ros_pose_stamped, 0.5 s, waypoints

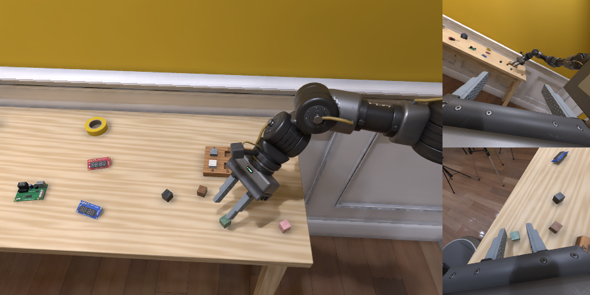R 447 -574 62, 57 42 -71, 59 -80 0, 40. L 450 115 268, 5 -100 -7, -97 -7 22, 110. Camera 444 -229 672, 3 -64 -76, -100 -5 1
right_pose: {position: {x: 0.4465, y: -0.5737, z: 0.0623}, orientation: {x: -0.877, y: -0.289, z: -0.365, w: 0.118}}
right_gripper: {position: 0.0399}
left_pose: {position: {x: 0.4503, y: 0.1148, z: 0.2684}, orientation: {x: 0.583, y: -0.441, z: 0.439, w: 0.522}}
left_gripper: {position: 0.1100}

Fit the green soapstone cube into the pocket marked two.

right_pose: {position: {x: 0.4436, y: -0.5651, z: 0.0539}, orientation: {x: -0.867, y: -0.316, z: -0.362, w: 0.131}}
left_pose: {position: {x: 0.4507, y: 0.1144, z: 0.2683}, orientation: {x: 0.583, y: -0.441, z: 0.439, w: 0.522}}
